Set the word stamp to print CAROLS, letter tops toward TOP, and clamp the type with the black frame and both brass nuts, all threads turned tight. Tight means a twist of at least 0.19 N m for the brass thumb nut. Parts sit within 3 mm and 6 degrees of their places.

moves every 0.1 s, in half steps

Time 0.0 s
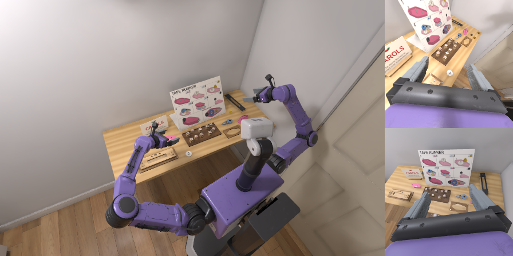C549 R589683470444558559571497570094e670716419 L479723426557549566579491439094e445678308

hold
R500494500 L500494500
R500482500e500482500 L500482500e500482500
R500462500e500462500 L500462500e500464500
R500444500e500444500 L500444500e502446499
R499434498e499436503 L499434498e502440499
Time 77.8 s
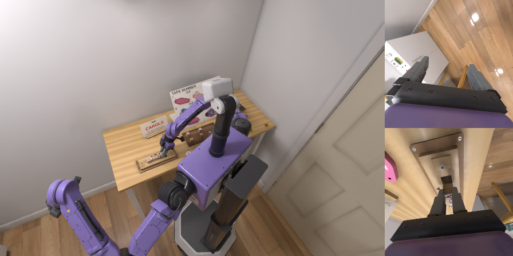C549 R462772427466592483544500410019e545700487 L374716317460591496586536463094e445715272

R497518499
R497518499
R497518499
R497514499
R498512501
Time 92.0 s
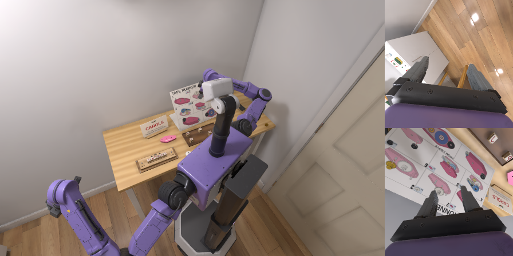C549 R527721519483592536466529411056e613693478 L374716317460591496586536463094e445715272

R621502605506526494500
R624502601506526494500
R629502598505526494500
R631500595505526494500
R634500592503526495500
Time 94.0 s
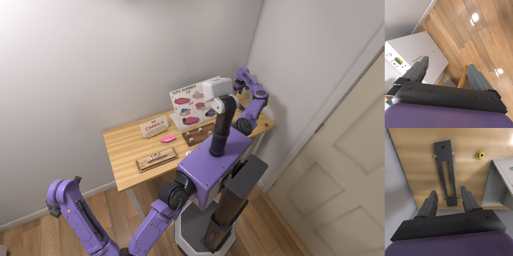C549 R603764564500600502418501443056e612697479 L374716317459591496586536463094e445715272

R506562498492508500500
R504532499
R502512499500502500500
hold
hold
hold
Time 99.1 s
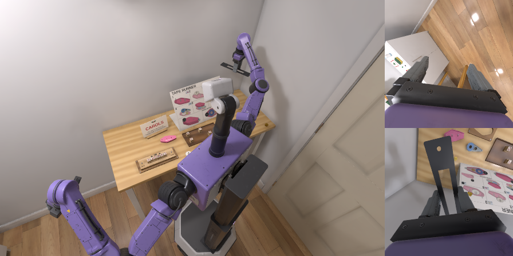C549 R585697554501600501441501420043e604677480 L374716317460591496586536463094e445715272

R365486431498480501500
R364496427498482501500
R363500424498482501500
R365502419499480503500
R367502416497480503500e485488505
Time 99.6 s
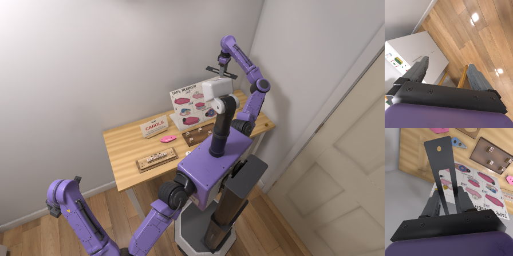C549 R559696540501600501451502413043e606676479 L374716317460591496586536463094e445715272

R368502414497480503500
R369502411496480501500
R373502408498480501500
R373500404498480501500
R376500400498480501500e458468505
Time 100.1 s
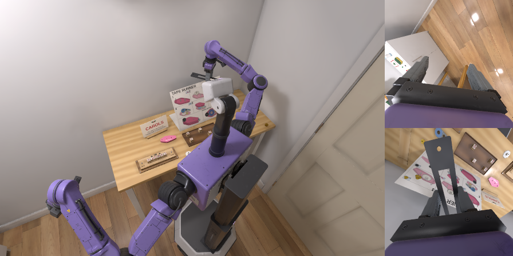C549 R534696522501600501464501407043e601672480 L374716317460591496586536463094e445715272

R380502397498480501500e452470507
R382502397498480501500e447470506
R385504394498480501500e442466503
R386502391499480503500e437464501
R389502388499480503500e432462498
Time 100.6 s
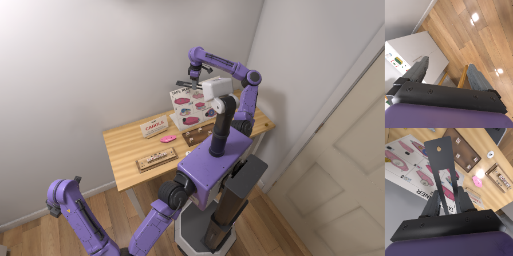C549 R511696502501600501476501403043e590665481 L374716317460591496586536463094e445715272

R391502386498480501500e427462494
R394502382498480501500e422462491
R397502379498480501500e419464488
R399502379498480501500e415466483
R404502375498480501500e412468480
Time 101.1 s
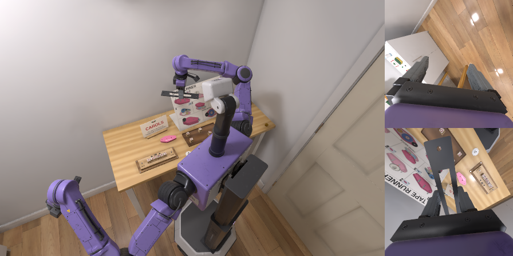C549 R491696479501600501490501401043e574657479 L374716317460591496586536463094e445715272

R406502374496482501500e410470474
R409502371496482501500e408472468
R411502371496480501500e406476462
R414502368498480501500e405478457
R416504367499480503500e403482453
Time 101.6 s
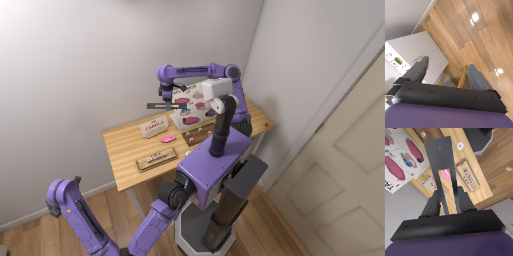C549 R473696455501600501503501400043e556651472 L374716317460591496586536463094e445715272

R420514366498480501500e405488450
R426528370498480501500e409498451
R437562386498480501500e418516465
R450596407498480501500e428532483
R463624430498480501500e439548500
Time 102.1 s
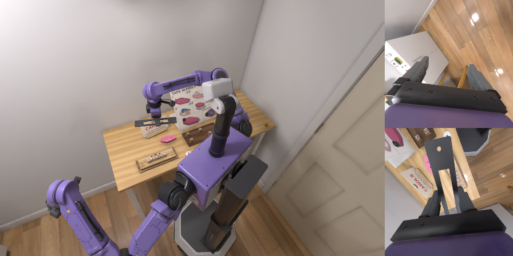C549 R460705432501600501516501401043e538651464 L374716317460591496586536463094e445715272

R474640450498480501500e447556510
R482650464498480501500e453564517
R487654473498480501500e455568518
R491656478498480501500e458574520
R492656482498480501500e459576517
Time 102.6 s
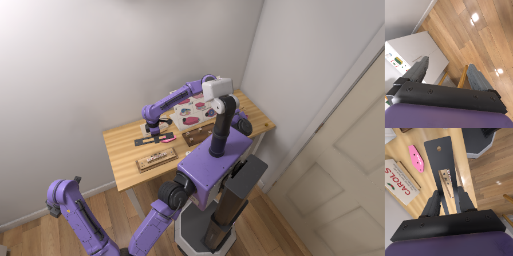C549 R456734426501600501529500404043e528663466 L374716317460591496586536463094e445715272

R496656487498480501500e462578514
R496656489499480503500e464582511
R500652492499482503500e467584508
R500644494498482501500e470584505
R503618495e478570503
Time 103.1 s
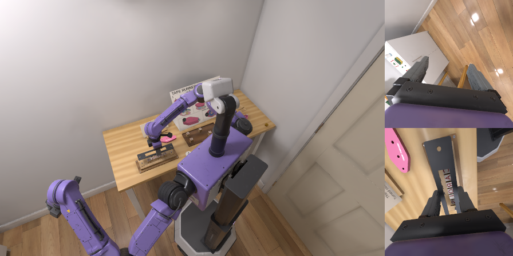C549 R455764424501600500541500409043e521679468 L374716317460591496586536463094e445715272

R503588497500492500500
R501552497
hold
hold
hold
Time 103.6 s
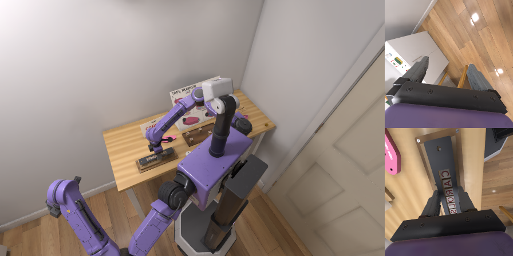C549 R456773424501600501544500410043e519685468 L374716317460591496586536463094e445715272

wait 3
R502504499498500501500
R502508499
R502510499
R502512499
R501510497
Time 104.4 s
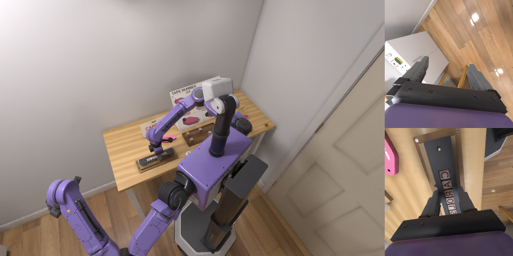C549 R456774424501600500544499410043e519686468 L374716317460591496586536463094e445715272

R501510497501500502500
R500506500
R499504503
R499502504
R501504504
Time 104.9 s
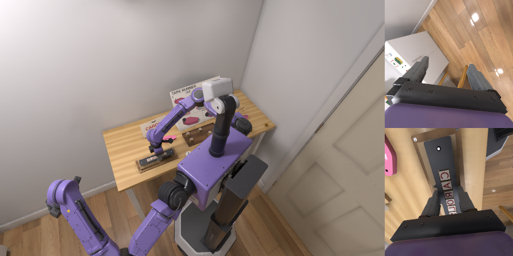C549 R456776424500600500544500410043e519687468 L374716317460591496586536463094e445715272

R503506501
R502510499
R501516497
R499518498
R500514500
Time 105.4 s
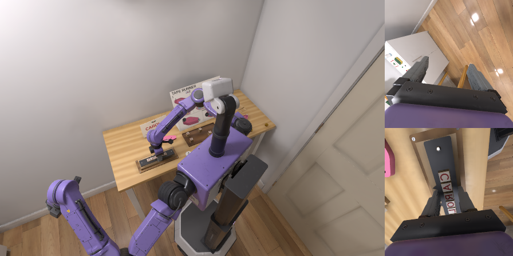C549 R456778424500600500544500410043e518688468 L374716317460591496586536463094e445715272

hold
hold
hold
R500502500500500500511
hold
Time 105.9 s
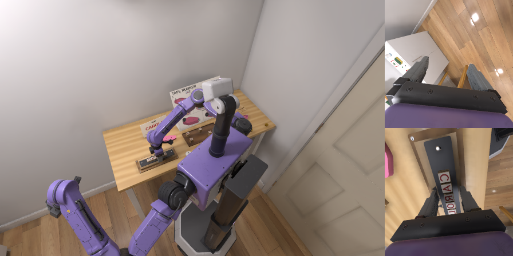C549 R456779424500600500544500410054e518688468 L374716317460591496586536463094e445715272

hold
hold
R500490500
R500476500
R504448507499504504500e522472516
R512420519500508513500e543452530
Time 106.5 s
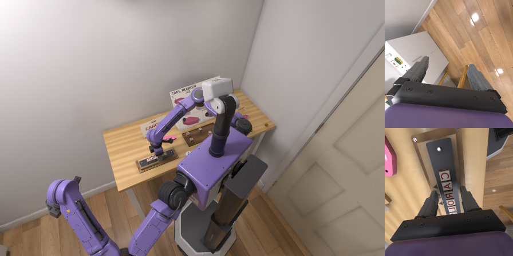C549 R456774424499600500543500410054e519686468 L374716317460591496586536463094e445715272

R528408544501514523484e574440550
R548418573503518529500e607438567
R567442599505520530500e630452574
R580466613507522529500e644470572
R588484619508522527500e650486564
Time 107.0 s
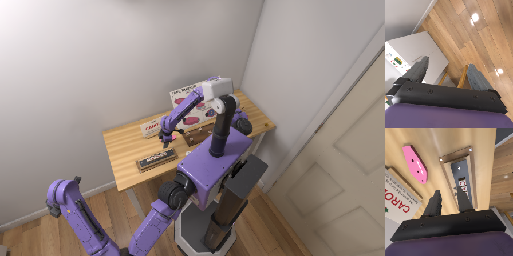C549 R467761440480598504530510405038e539676480 L374716317460591496586536463094e445715272

R592494620509522522500e653500553
R596498619512522517500e654508542
R601500615513522515500e654518529
R605500614514524510500e654524517
R610502610513524507500e659532505
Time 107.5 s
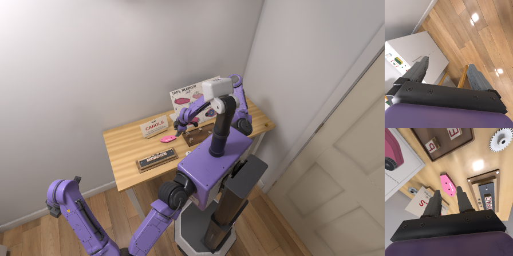C549 R486760464469594515514520403038e570678489 L374716317460591496586536463094e445715272

R613502607511524501500e657542493
R618502603511524496500
R622502600510524493500
R627504596508524491500
R631504591507524489500
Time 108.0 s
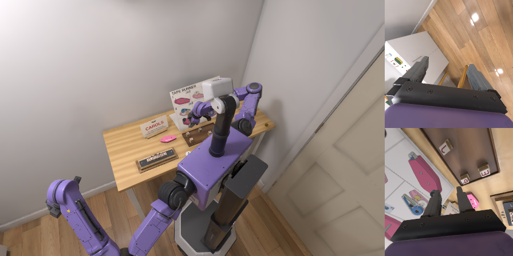C549 R509760484474593526498526404038e601688485 L374716317460591496586536463094e445715272

R634504586507524489500
R638504578507524487500
R640504573507524487500
R646504570505526488500
R648504565505526488500
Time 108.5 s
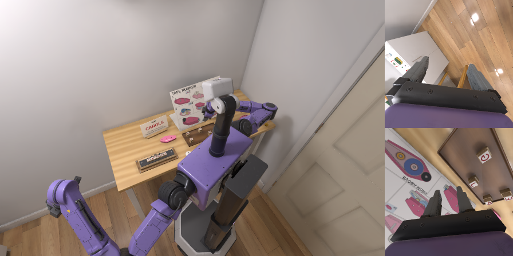C549 R536760499484593533485530406038e625711466 L374716317460591496586536463094e445715272

R653504559504526486500
R655504554504524486500
R657502547503524484500
R657502541502524485500
R658502534502526487500
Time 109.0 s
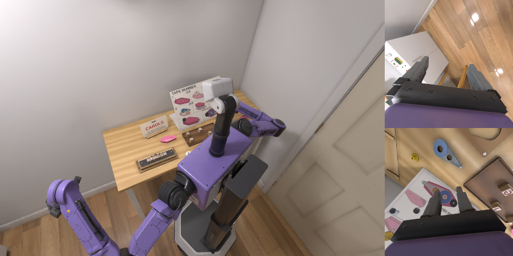C549 R565760509496593536472534410038e635723444 L374716317460591496586536463094e445715272

R660502529500526487500e517526409
R660502523500526487500e513518414
R662502516496524489500e516494426
R660502510493524490500e517482434
R661502504489524491500e516480443
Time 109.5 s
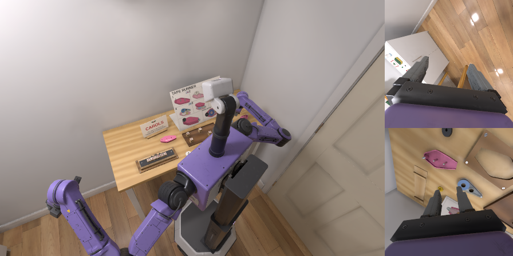C549 R597761513508594534460535415038e639725427 L374716317460591496586536463094e445715272

R659502498486524494500e508488453
R659502492482524497500e505492463
R655502487480522502500e504490474
R653502481477522507500e505488482
R650504478476522510500e506484492
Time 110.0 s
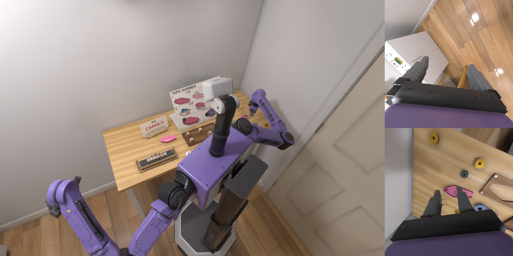C549 R627761511512597520447523419038e640723419 L374716317460591496586536463094e445715272

R649510474474522512500e506482500
R638524473474522517500e504488511
R622546474474522519500
R592560479478518517500
R555562487485512511500
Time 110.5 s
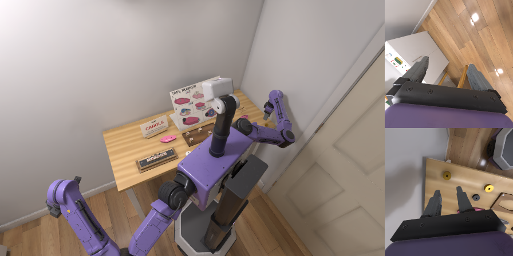C549 R652768506501600502434503425038e640721421 L374716317460591496586536463094e445715272

R523550495
hold
hold
R500502500500500500500
hold
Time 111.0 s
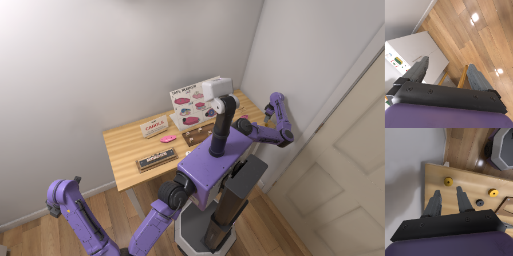C549 R654773506500600500433500426038e640722423 L374716317460591496586536463094e445715272

hold
hold
hold
R506512492
R512526486e494518489
R514544483e491526486
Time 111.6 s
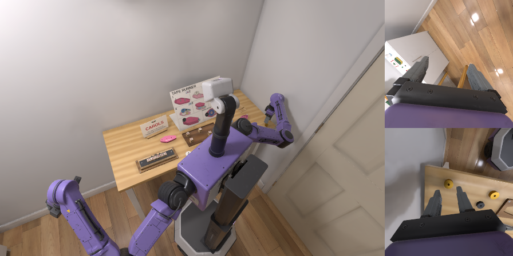C549 R655775505500600500433500426038e640723422 L374716317460591496586536463094e445715272

R511554488e493520490
R508554493e496510493
R503544497e499502496
R501528497e501496497
hold
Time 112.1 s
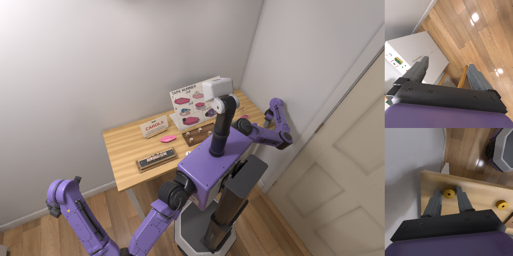C549 R656784503500600500433500426038e639725421 L374716317460591496586536463094e445715272

hold
R500500500502500499462
hold
hold
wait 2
R500490500
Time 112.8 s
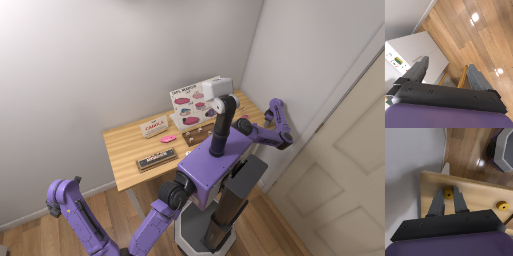C549 R656784503500600501433501426025e639725421 L374716317460591496586536463094e445715272

R500478500e511474501
R500458500e516454499
R500442500e516450499
R498442501e512460498
R498454501e507476502
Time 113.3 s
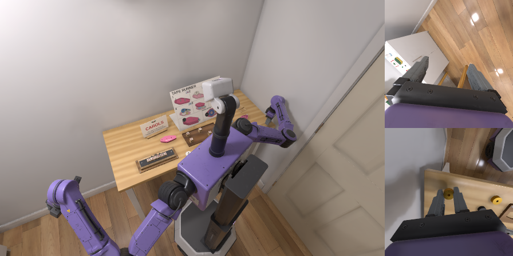C549 R656776503500600501433501426025e641718420 L374716317460591496586536463094e445715272

R500472500
hold
hold
hold
hold
R498486501499496498500
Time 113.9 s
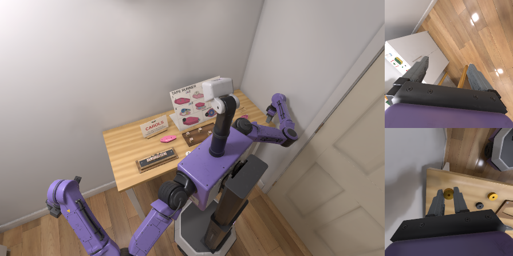C549 R656773503500600500433500426025e642716420 L374716317460591496586536463094e445715272

R494468500501490497500
R471444501505476494500
R446430500508466493500e504482480
R410434501508456491500e503486476
R385450502508452491500e501494483
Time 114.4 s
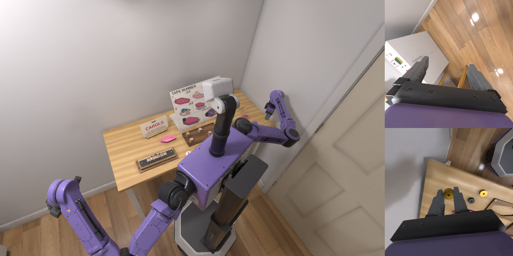C549 R649763503504600504445506416025e642713417 L374716317459591496586536463094e445715272

R366472502508450491500e500500492
R360488502508448491500e499508496
R355496499508448493500
R354498496506448494500
R351500492505448494500
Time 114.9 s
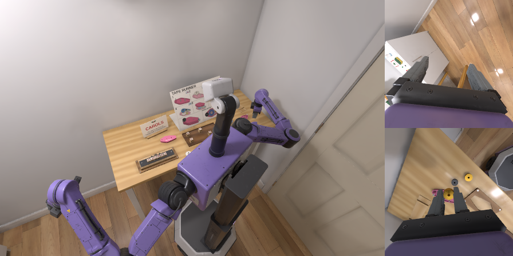C549 R622760504508599512478513403025e642714417 L374716317459591496586536463094e445715272

R350500490505446496500e499502536
R349502487503446497500e499504544
R350500484504446499500e496504554
R351500480498446501500e496494568
R354500475494448502500e489488585
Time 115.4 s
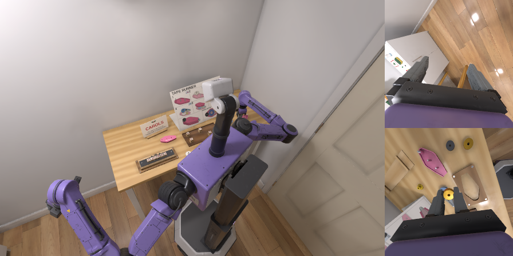C549 R593760501505598517515516402025e642713426 L374716317460591496586536463094e445715272

R354500470490448503500
R356500468490448503500
R355500464490448503500
R356500461492446500500
R355500458494446500500
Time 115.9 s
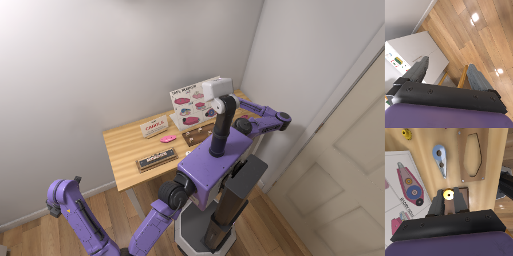C549 R564760494499599511548510413025e638709447 L374716317459591496586536463094e445715272

R356500455496446501500
R357500453499448503500
R359498450501448504500
R360498448503448503500
R361498443504446505500
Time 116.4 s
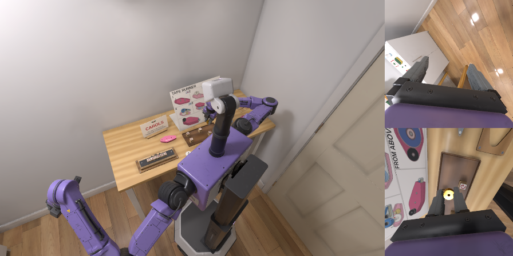C549 R536760485496599510576510436025e622701471 L374716317459591496586536463094e445715272

R360498441506446506500
R362498441507446508500
R365498438507448508500
R366498433507448508500
R366498429504448507500
